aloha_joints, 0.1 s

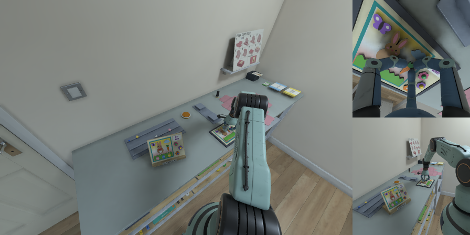R joints 54 67 59 7 49 21, 377 -539 14, 3 -1 -100, 19 -98 2, 16, tips 0 -18 133, 12 7 131, -14 9 132. Torso joints 312. Base. Camera 38 164 769, 60 -41 -68, -56 -83 0
[0.945, 1.166, 1.036, 0.118, 0.862, 0.365, 0.11, 0.000, -0.018, 0.133, 0.012, 0.007, 0.131, -0.014, 0.009, 0.132, 0.312, 0.000, 0.000, 0.000]

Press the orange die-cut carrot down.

[0.945, 1.154, 1.042, 0.117, 0.868, 0.365, 0.13, 0.000, -0.018, 0.133, 0.014, 0.008, 0.132, -0.014, 0.009, 0.132, 0.312, 0.000, 0.000, 0.000]
